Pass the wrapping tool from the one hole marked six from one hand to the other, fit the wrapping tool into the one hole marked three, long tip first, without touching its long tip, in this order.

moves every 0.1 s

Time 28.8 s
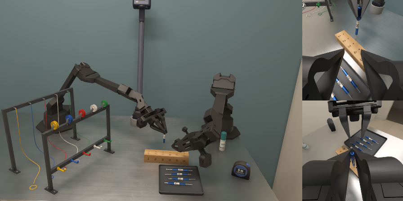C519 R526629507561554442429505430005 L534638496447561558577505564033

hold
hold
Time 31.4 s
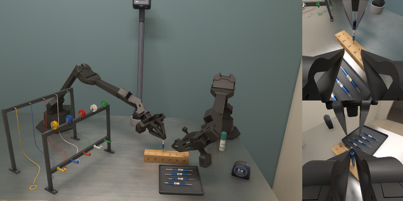C519 R525635506561554442429505430005 L534638496447561558576505564033

R499496497
R499500497
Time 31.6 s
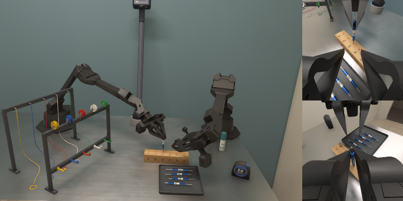C519 R525635506561554442429505430005 L534638496447561558576505564033

R499502497
R499504498
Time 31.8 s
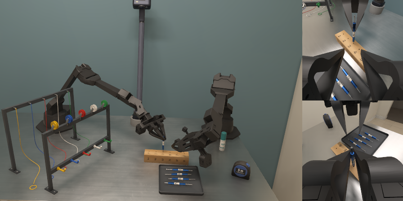C519 R525636506561554442429505430005 L534638496447561558576505564033

R499504498
R499503498
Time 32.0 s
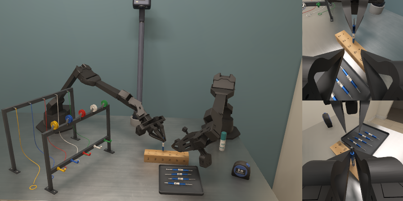C519 R525638506561554442429505430005 L534638496447561558576505564033

R499503498
hold
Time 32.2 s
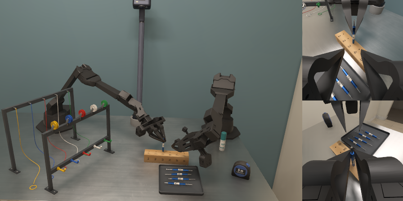C519 R525639506561554442429505430005 L534638496447561558576505564033

hold
hold
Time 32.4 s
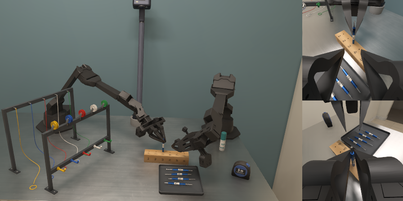C519 R525639506561553442429505430005 L534638496447561558576505564033

hold
R499499498
R500500499
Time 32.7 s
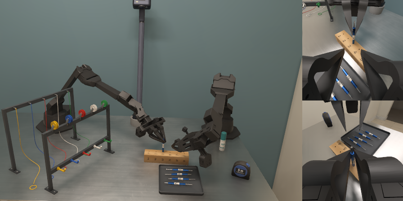C519 R525639506561553442429505430005 L534638496447561558576505564033

R500502499
R501502500
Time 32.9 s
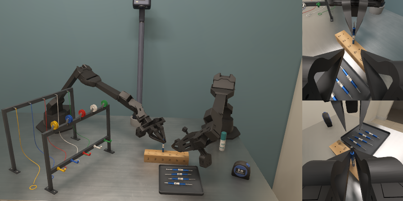C519 R525640506561553442429505430005 L534638496447561558576505564033

hold
hold
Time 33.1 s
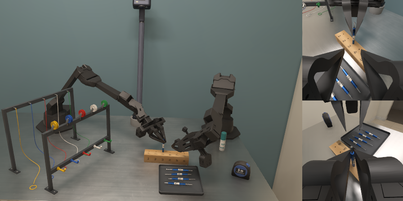C519 R525640505561553441429505430005 L534638496447561558576505564033

hold
R500502501
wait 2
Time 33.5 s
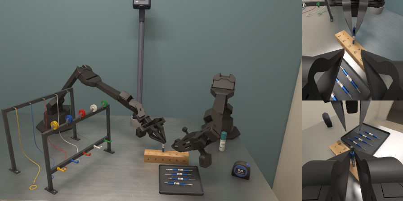C519 R525640505561553441429505430005 L534638496447561558576505564033

R500502501501500500537
hold
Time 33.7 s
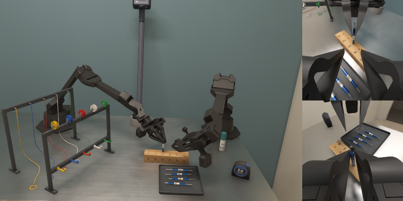C519 R525641506561554442428505430012 L534638496447561558576505564033

hold
hold
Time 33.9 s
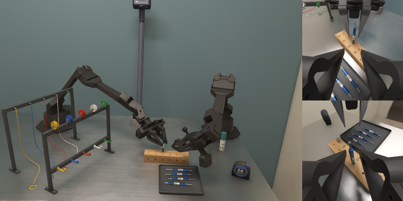C519 R525642506561554442428505430030 L534638496447561558576505564033

hold
hold
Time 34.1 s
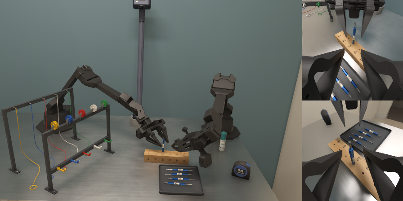C519 R525642506561554442428506430042 L534638496447561558576505564033

R501490500
R500477503497499497500 L500490496
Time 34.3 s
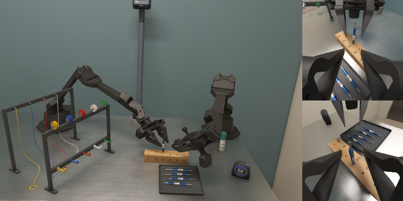C519 R525642506561554442428505430042 L534638496447561558576505564033

R498462508496499495500 L501488495
R492451515 L504486492
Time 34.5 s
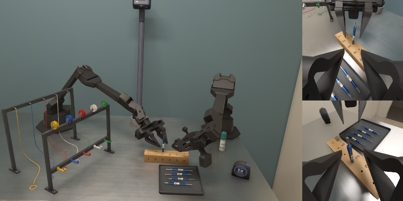C519 R523643506560555442428505431042 L534638496447561559577505564033

R488440522 L506484490
R484439529 L508483487
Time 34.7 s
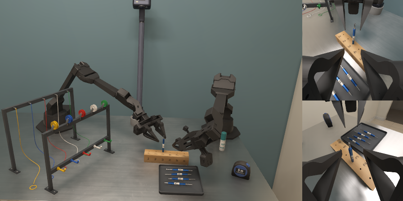C519 R521636509561553441428505430042 L535636495447561559577505564033

R481443532 L509483486
R482447529 L508484487
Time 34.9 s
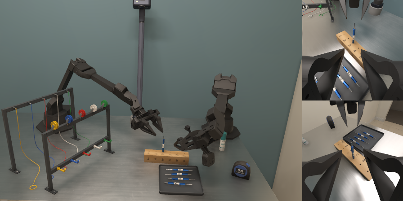C519 R517631513561553441429505430042 L536635494447561559577505564033

R485453524 L506486489
R491462516
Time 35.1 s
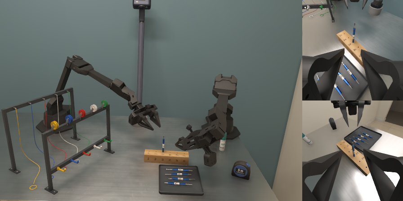C519 R515627517562552441429505430042 L537634493447561559576505564033

hold
hold
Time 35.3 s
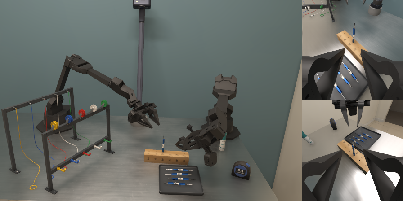C519 R514626518562552441429505430042 L537634492447561559577505564033

L500492496498499501500
hold
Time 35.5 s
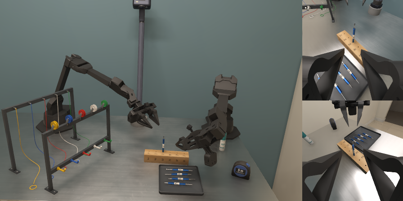C519 R514626518561553441429505430042 L537634492447561559577505564033

hold
hold
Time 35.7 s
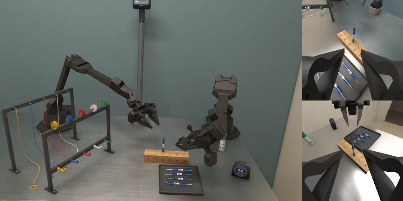C519 R514626518561553441429505430042 L537634492447561559577505564033

hold
hold
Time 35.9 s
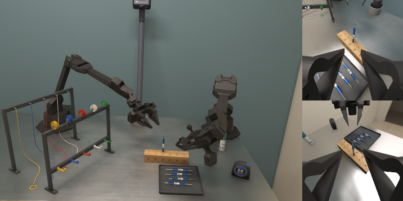C519 R514626518561553441429505430042 L537634492447561559577505564033

hold
hold
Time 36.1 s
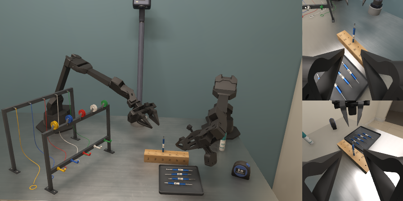C519 R514626518561553441429505430042 L537634492447561559577505564033

done
